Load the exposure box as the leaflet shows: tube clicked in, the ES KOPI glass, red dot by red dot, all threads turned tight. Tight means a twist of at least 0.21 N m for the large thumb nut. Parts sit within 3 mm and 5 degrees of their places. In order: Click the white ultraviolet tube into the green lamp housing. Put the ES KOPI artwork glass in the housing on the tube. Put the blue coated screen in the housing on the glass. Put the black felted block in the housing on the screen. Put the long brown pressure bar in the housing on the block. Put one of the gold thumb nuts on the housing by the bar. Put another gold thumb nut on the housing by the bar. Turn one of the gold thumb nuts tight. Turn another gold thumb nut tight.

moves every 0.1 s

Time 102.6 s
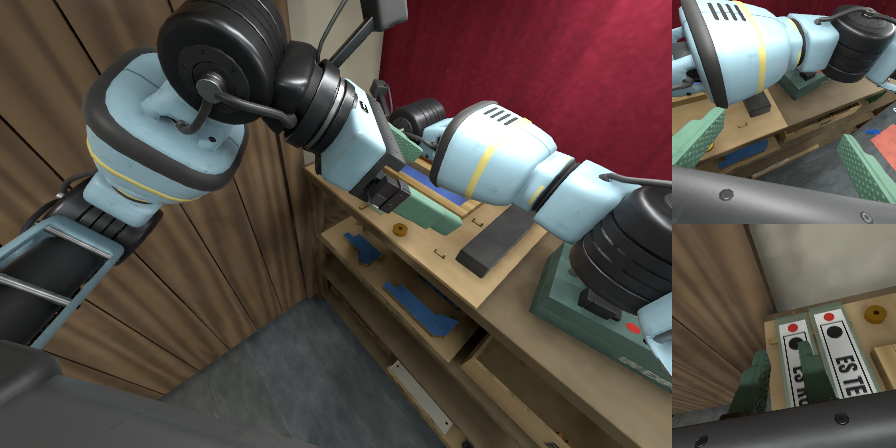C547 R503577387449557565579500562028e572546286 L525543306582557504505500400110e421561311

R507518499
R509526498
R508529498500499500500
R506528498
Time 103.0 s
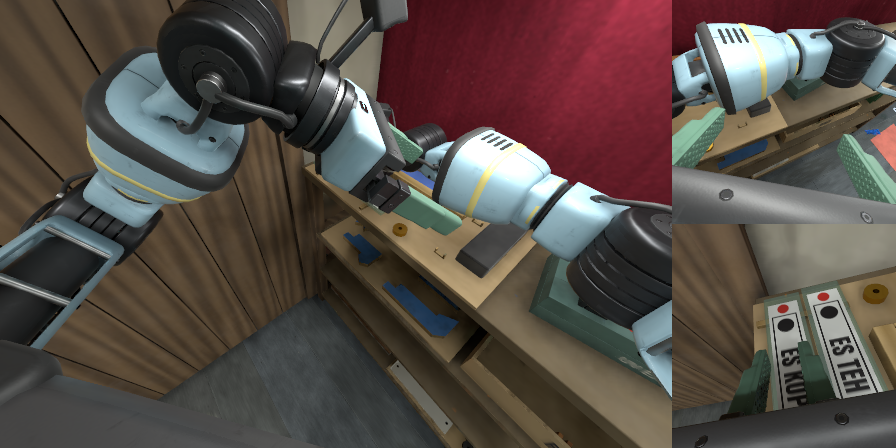C547 R506589386449557564578500562028e575552285 L525544306582557504505500400110e421561311

R504524499
R502518500
R500513500
R499507499
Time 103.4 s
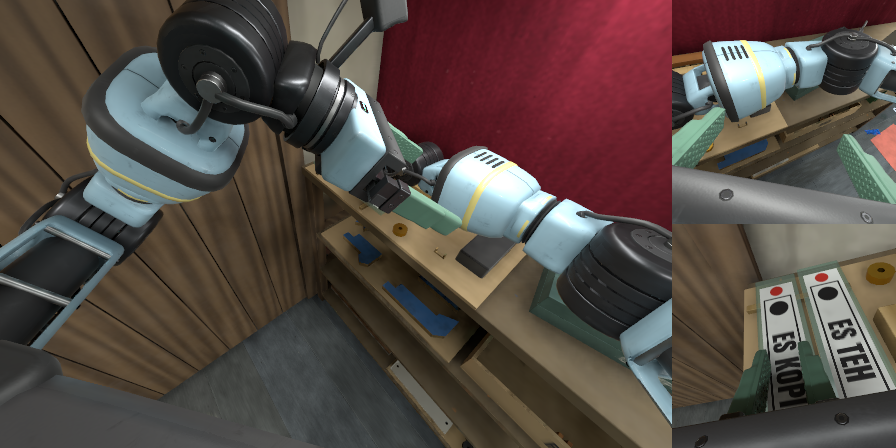C547 R507596386449557564578500562028e574557284 L525544306582557504505500400110e421561311

hold
hold
hold
R500501501
R500502501
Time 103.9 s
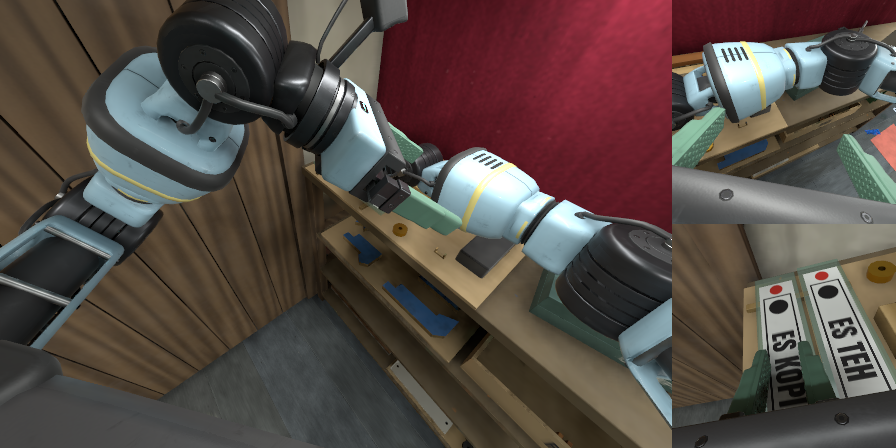C547 R507597386449557564578500562028e574557284 L525543306582557504505500400110e421561311

R500503500
R500503499
R500504499
R499504499
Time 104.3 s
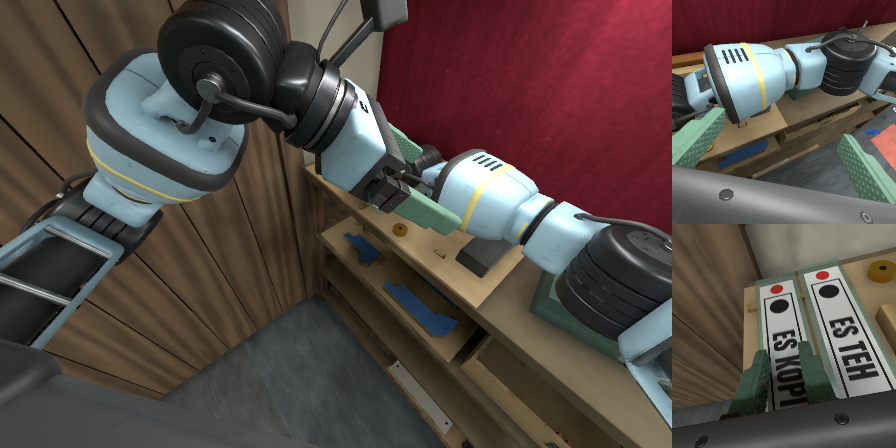C547 R507597386449557565578500562028e574558284 L525543306582557504505500400110e421561311

R498505498
R497505497
R496505496
R496505496
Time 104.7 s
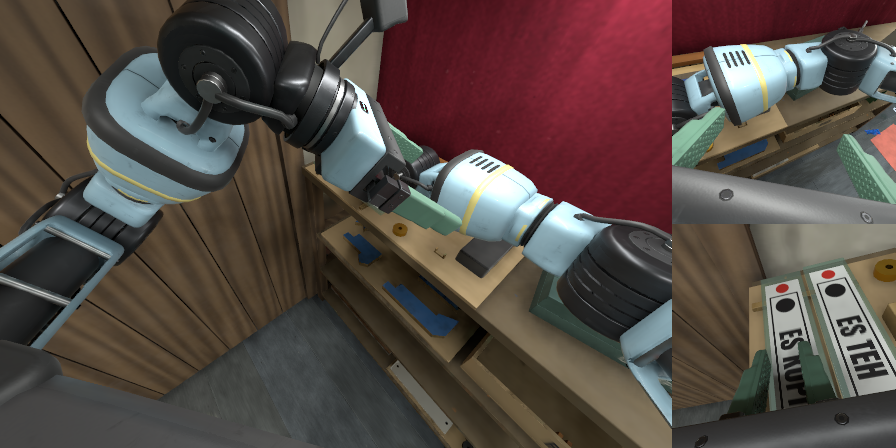C547 R505597385448556565578500562028e575557284 L525544306582557504505500400110e421561311

R496504496
R497505497
R498505498
hold
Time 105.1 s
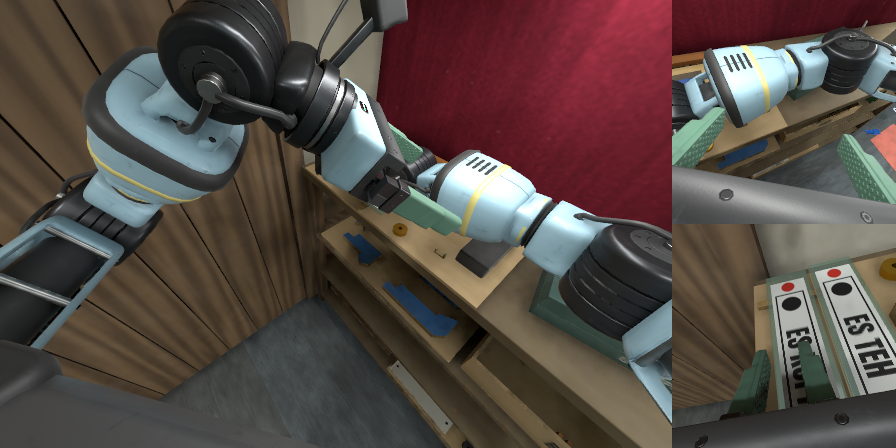C547 R504597384449556565578500562028e575557284 L525544306582557504505500400110e421561311

hold
hold
R500497501498500499504
R499490503497500499525
R494484509
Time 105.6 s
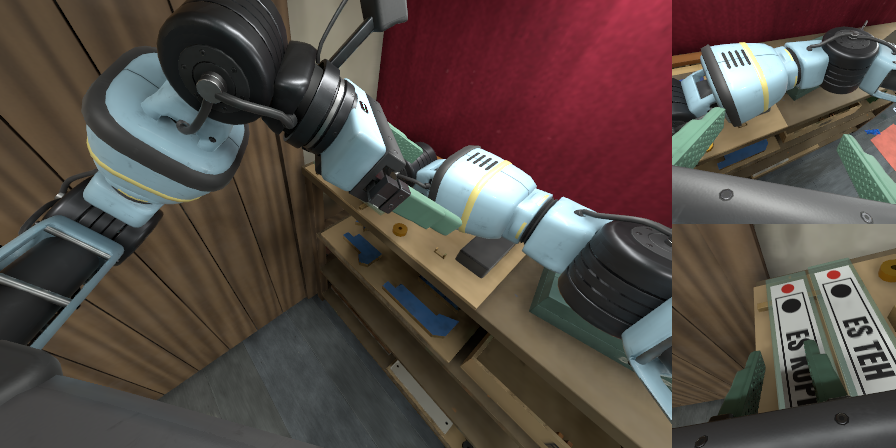C547 R504595384449558564578500562047e574555285 L525544306582557504505500400110e421561311

R489485514499500500521
R487489515
R490492512
R495496507
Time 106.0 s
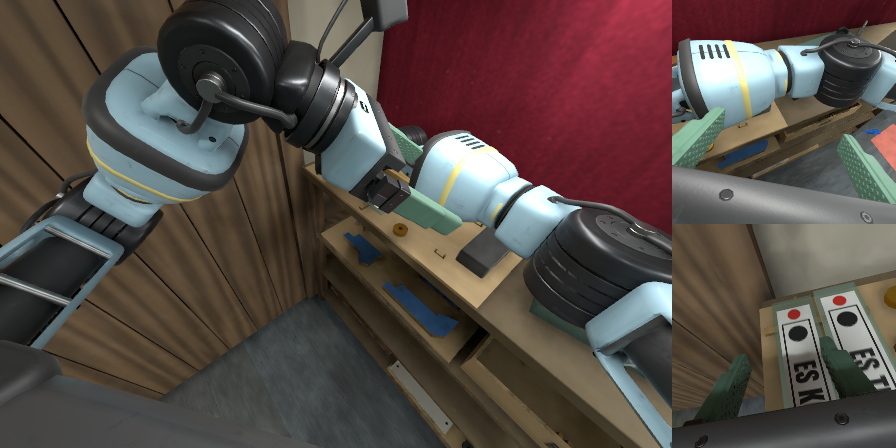C547 R499590390449559563578501563068e563554287 L525543306582557504505500400110e421561311

hold
R500500500
hold
R500500500501500499540 L499499500
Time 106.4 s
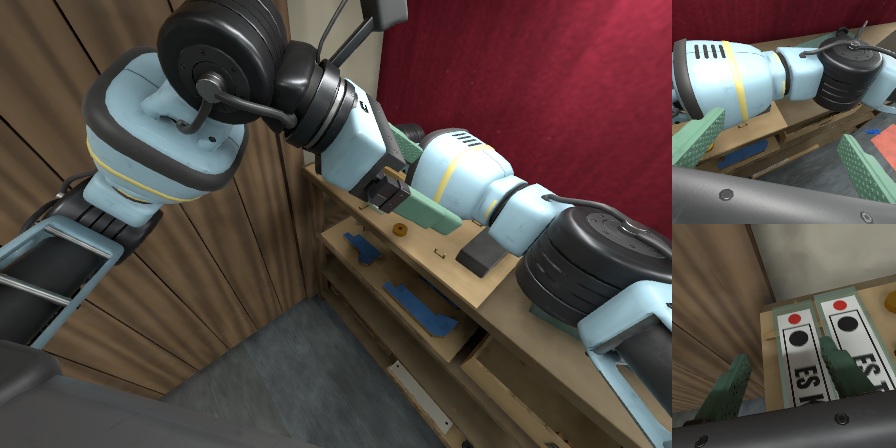C547 R499589390449559563578501562068e562553287 L525543306582557504505500400110e421561311

R501501498501501497540 L496495500
R502503496500501494540 L493491500
R504505494501502490500 L490486500
R504507492502502487500 L488483500
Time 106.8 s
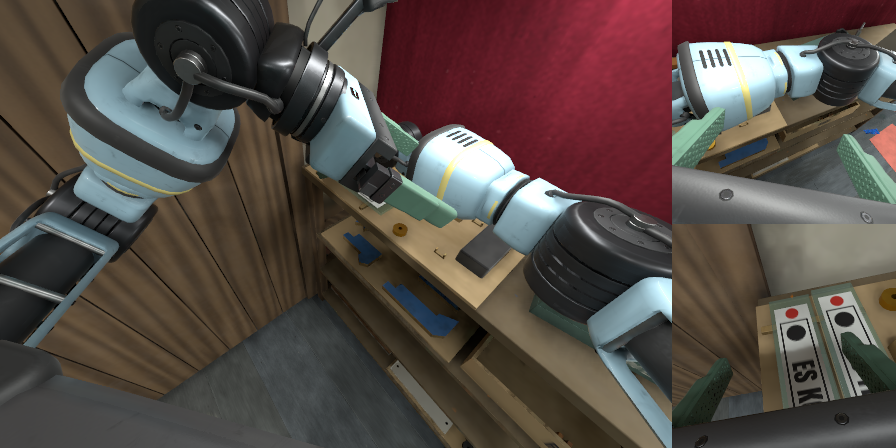C547 R499591389456562565579493561110e563551287 L522540306582557504505500400110e420559311

R504506492503501486500 L489485500
R504506492503501486500 L492489500
R505506493504501487500 L496494500
R504506493505500487500
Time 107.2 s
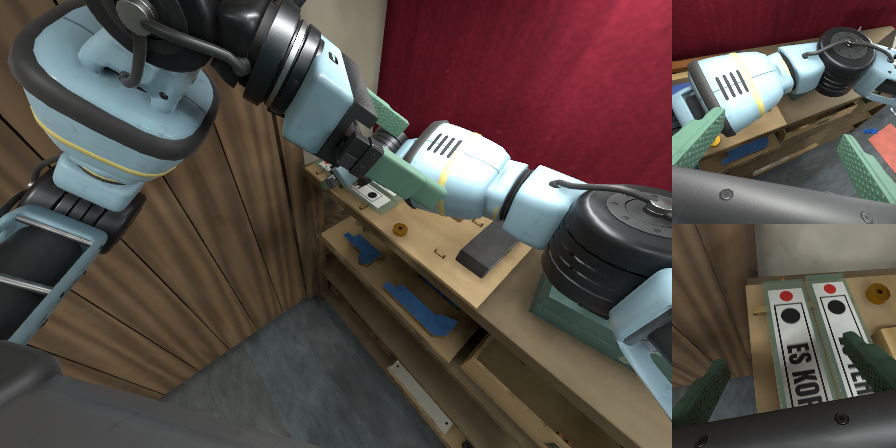C547 R501594385470566569577473559110e565546287 L518535306582557504505500400110e418556312

R504508493505500488500
R502511494504500491500
R501514497502500495500 L500500500
R500515499501500498500
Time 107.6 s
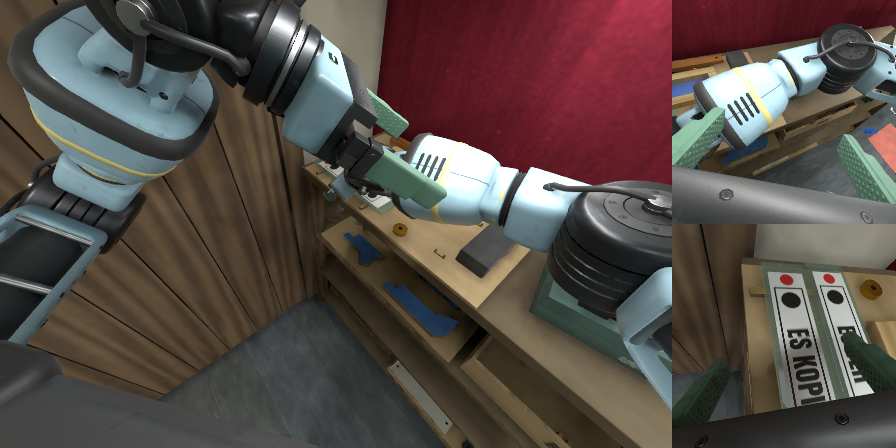C547 R502598383479565573572460557110e565546287 L518535306582557504505500400110e418556312

R500510500
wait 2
R500500500
hold
R500502500
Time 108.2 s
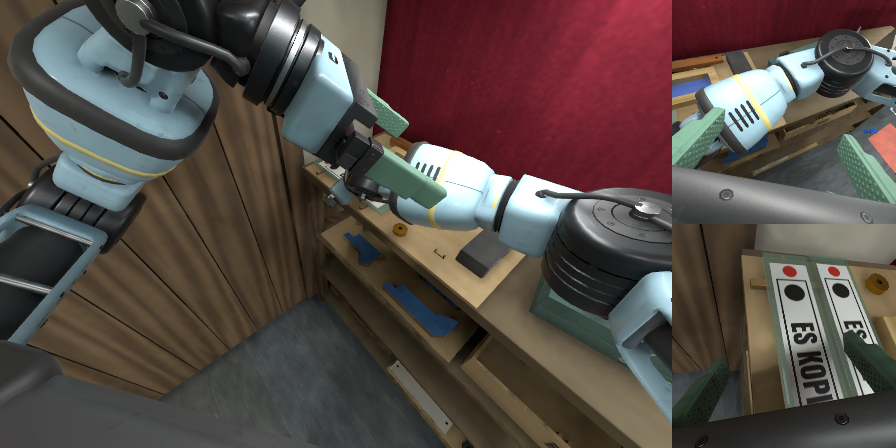C547 R502601383480565573572459556110e564548287 L518535306582557504505500400110e418556312

R500504500
R500505500
R500504500
R500503500
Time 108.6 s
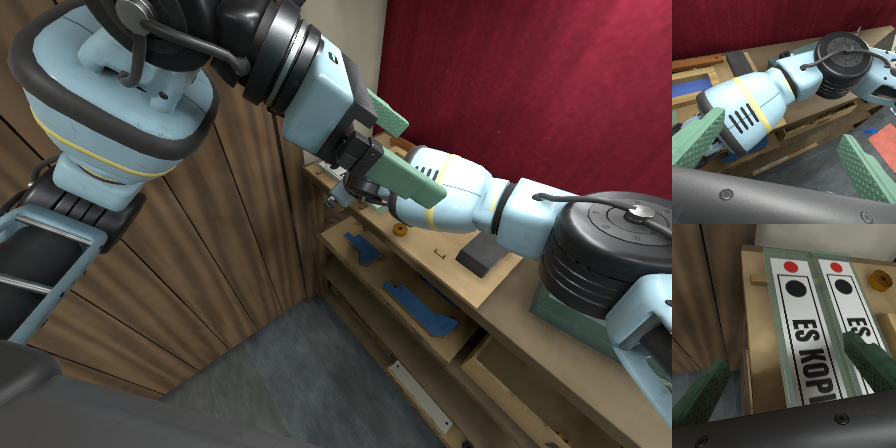C547 R503602383480565573572459556110e564549287 L518535306582557504505500400110e418556312

R500502500
R500502500
R499502500
R499502500
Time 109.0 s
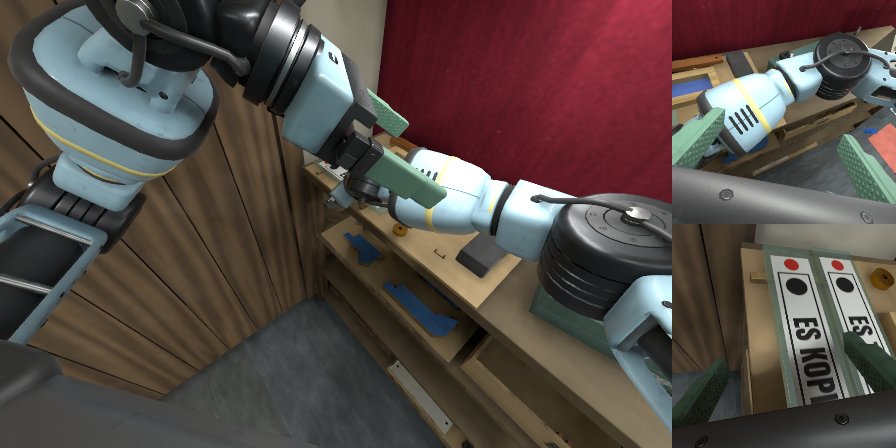C547 R503603383480565573572459556110e564549287 L518535306582557504505500400110e418556312

R500502499
R500503499
R500500500
hold
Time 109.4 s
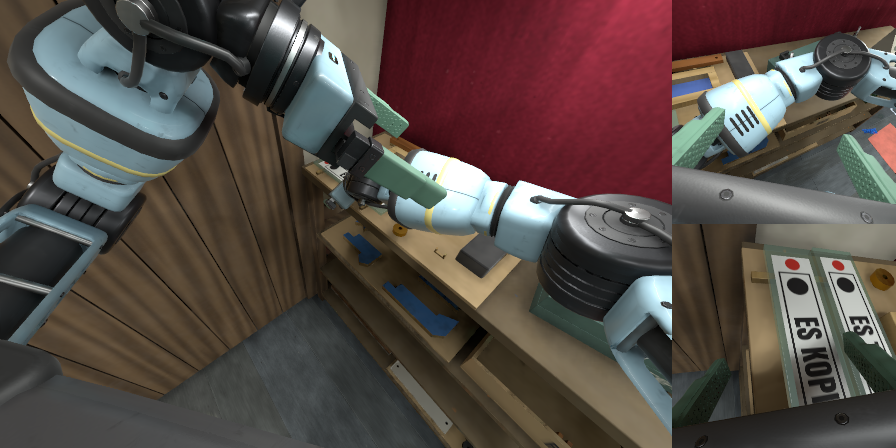C547 R502603383480565573572459556110e564550287 L518535306582557504505500400110e418556312

hold
hold
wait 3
R499501499
R498502499
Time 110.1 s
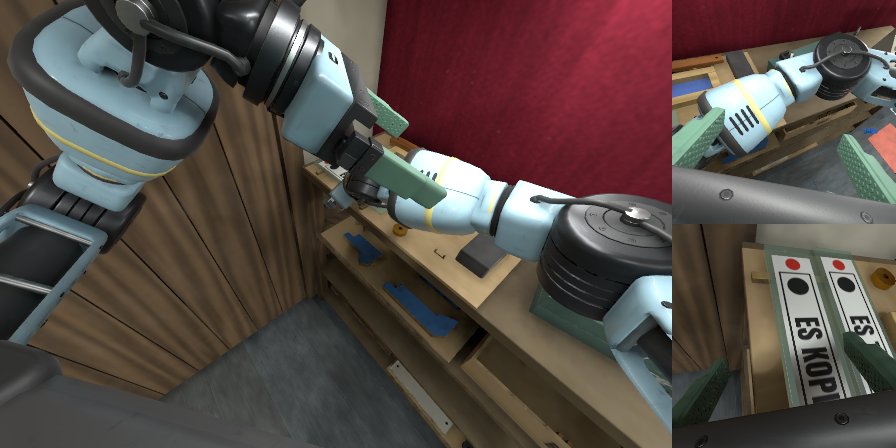C547 R502603383480565573572459556110e564550287 L518535306582557504505500400110e418556312

R497502498
R496502497
R495503496
R494503496
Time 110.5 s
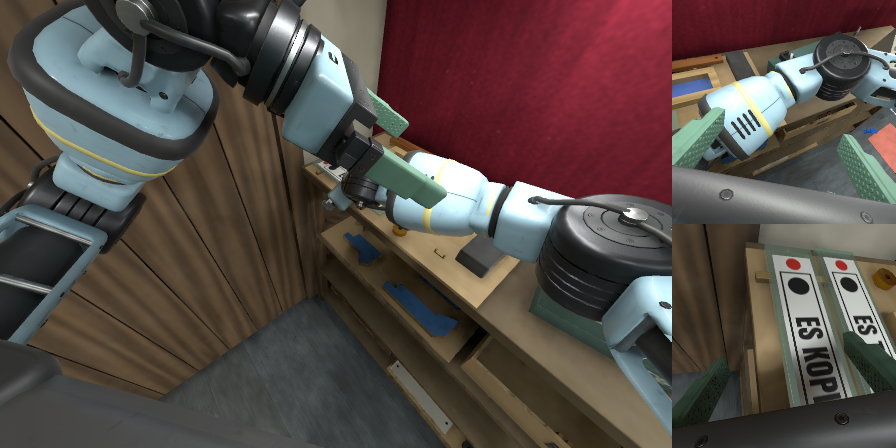C547 R501604382480565574572458556110e564550287 L518535306582557504505500400110e418556312

R494504495
R495503496
R496503497
hold
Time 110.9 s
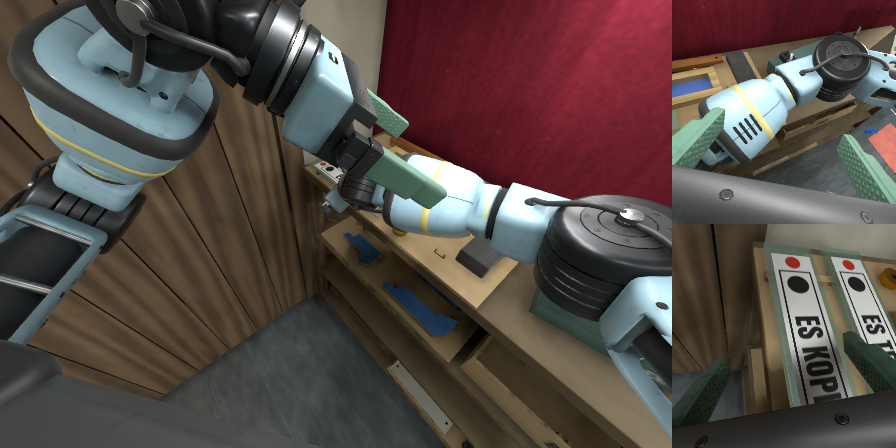C547 R499604381480565573572458556110e563550287 L518535306582557504505500400110e418556312

R498502498
hold
hold
R500493499
R501485500498500502492
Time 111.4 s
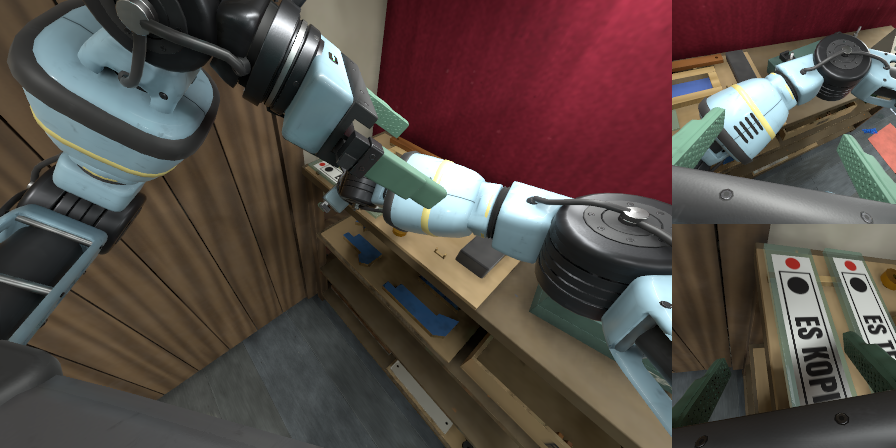C547 R499602380480565573572459557110e563549287 L518535306582557504505500400110e418556312

R501483505496500505500
R500487507495500509485
R499489509495500512500
R500491510495500513491
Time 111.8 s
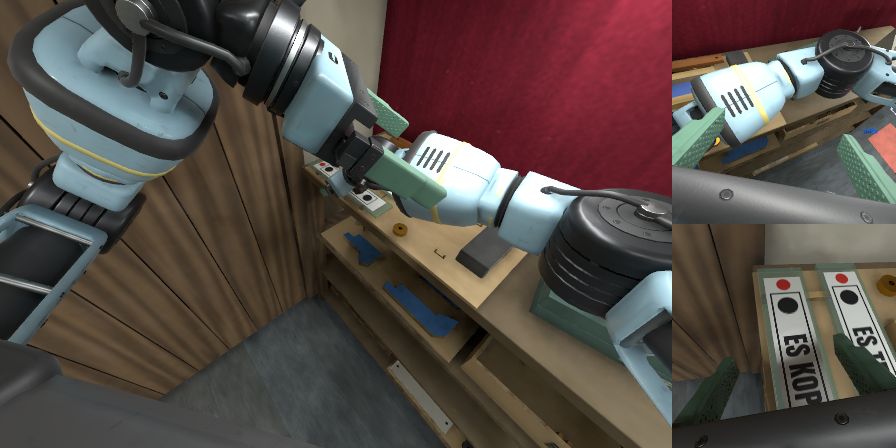C547 R499597383470567568576474559086e564548287 L518535306582557504505500400110e418556312

R499491511496499513500
R499491511497499514489
R498490510498499514500
R499490510499498513496
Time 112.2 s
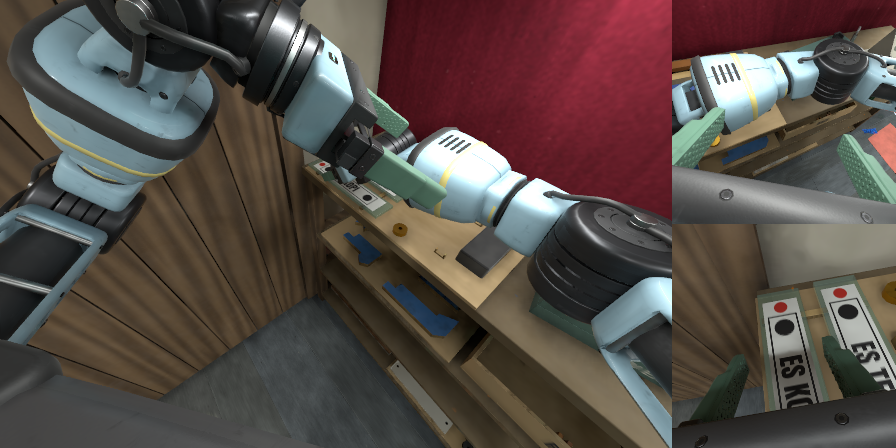C547 R498592388455562564579493561069e563551287 L518535306582557504505500400110e418556312

R499492509499498510500
R499495507500499508500
R499497503
hold
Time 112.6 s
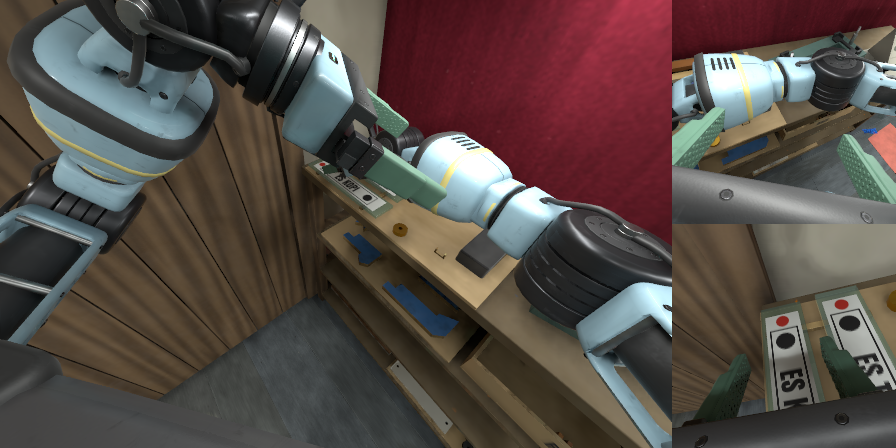C547 R498590390449558564578501563069e562554287 L518535306582557504505500400110e418556312

hold
hold
R500506500
R500512499500500501500
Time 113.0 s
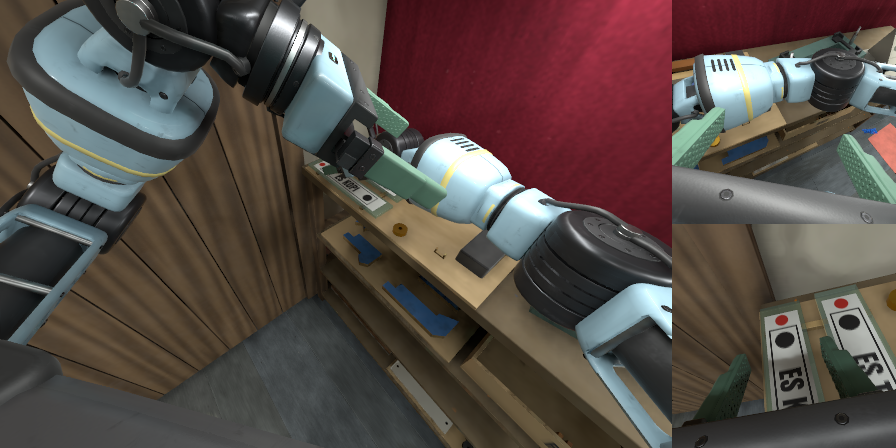C547 R498592390449558564578500563069e562555287 L518535306582557504505500400110e418556312

R499515499
R500514500
R500512500
R500510499
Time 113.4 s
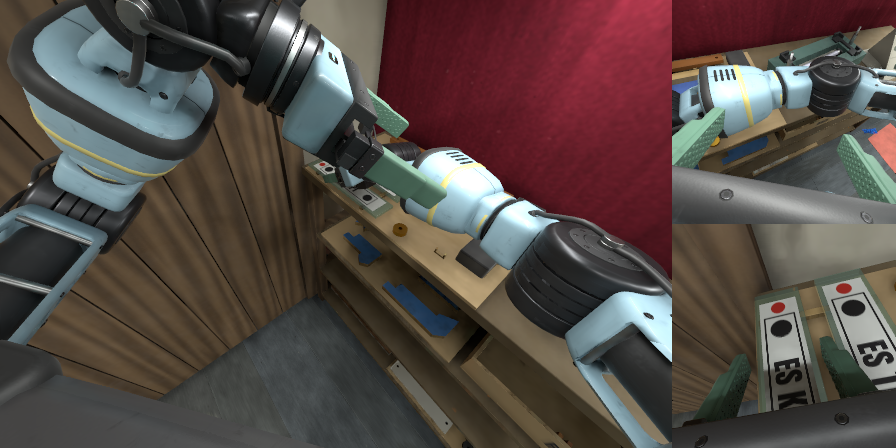C547 R498598390448557564578501562069e561558286 L518535306582557504505500400110e418556312

R499505499
R500502500
hold
R500500500500500500481
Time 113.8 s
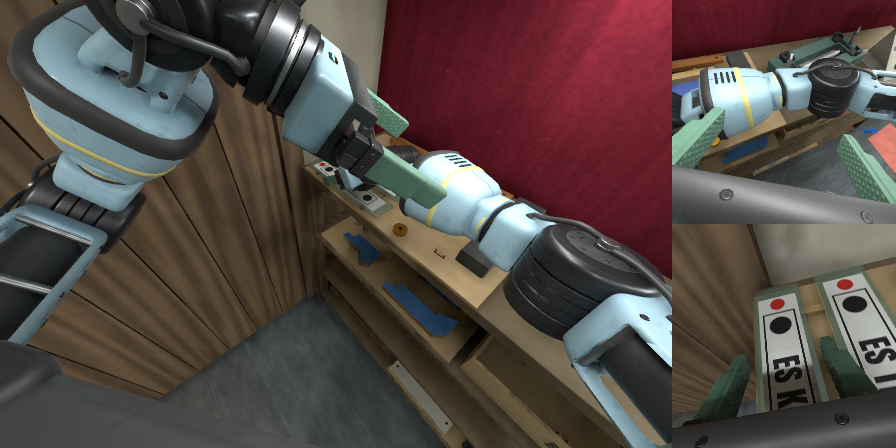C547 R498599390448557564578501562068e560559286 L518535306582557504505500400110e418556312

hold
hold
hold
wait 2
R500491500
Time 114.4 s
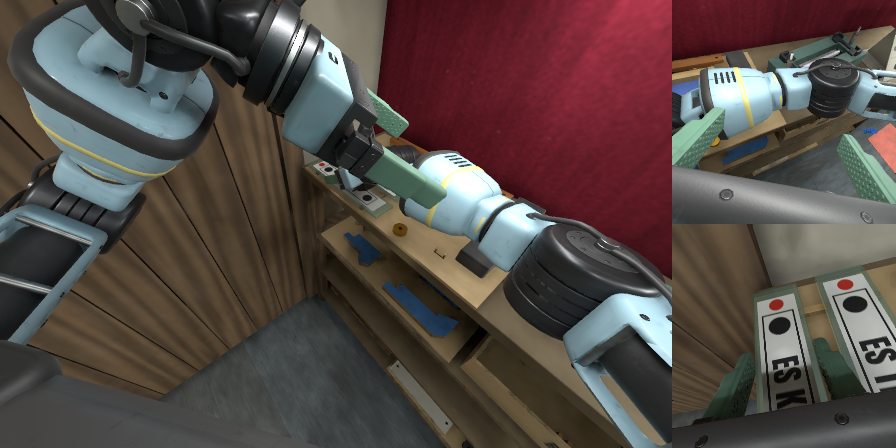C547 R498598390448557564578501562058e560559286 L518535306582557504505500400110e418556312

R500482500
R500472500
R502467499
R504464497500498500500
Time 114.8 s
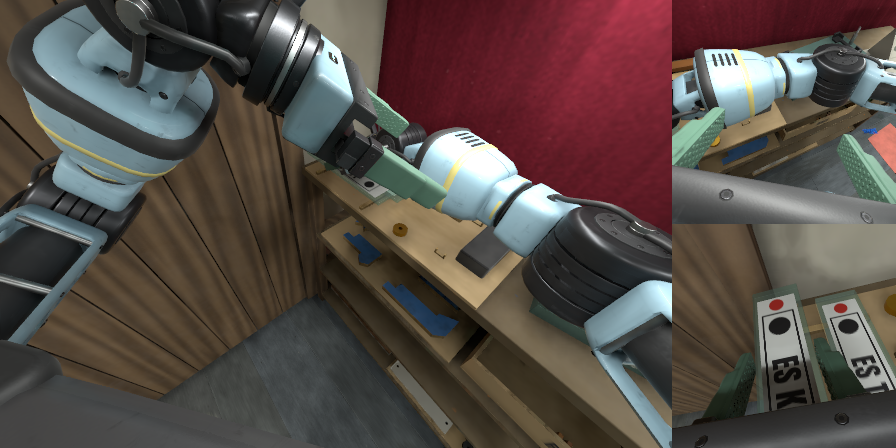C547 R499586390448557564578501563058e563553287 L518535306582557504505500400110e418556312

R507466493500495500500
R513467486500491500500
R519466479500488500500
R524468474500485500500
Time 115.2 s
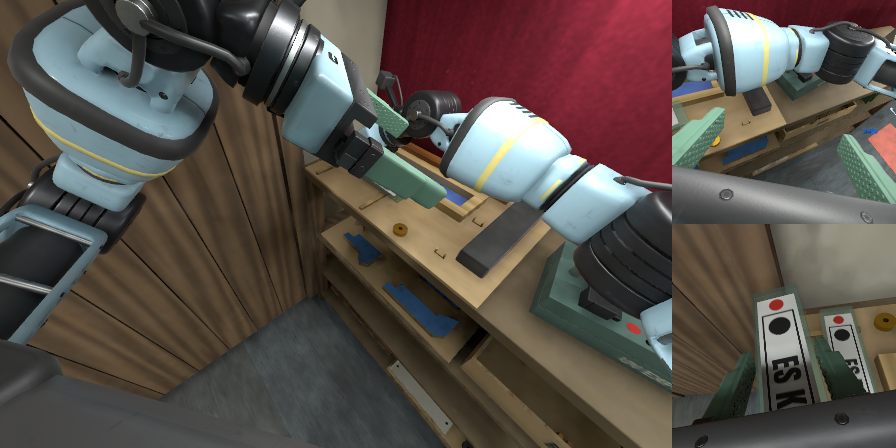C547 R505572382440557556568500573058e574548285 L518535306582557504505500400110e418556312

R525469471499483500500
R524470469499483500500
R522469469500483501500
R521471470500483501500
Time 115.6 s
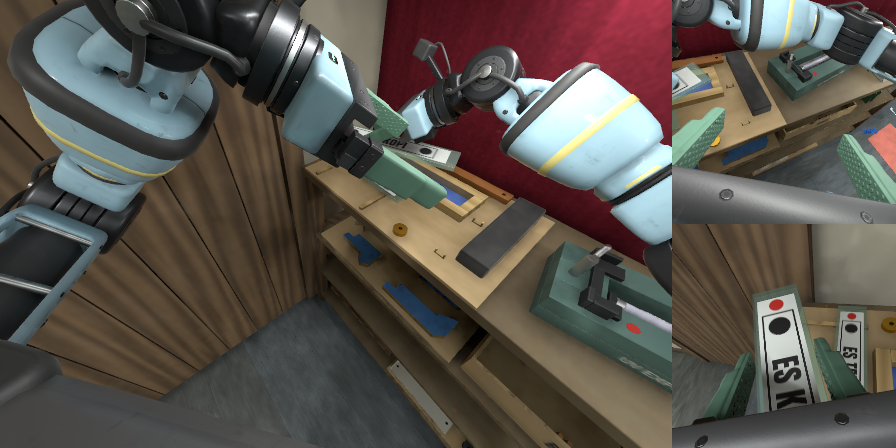C547 R515559369428557539548501588058e588545281 L518535306582557504505500400110e418556312

R519474472500485500500
R514479479500489500500
R510485486499492500500
R505493493
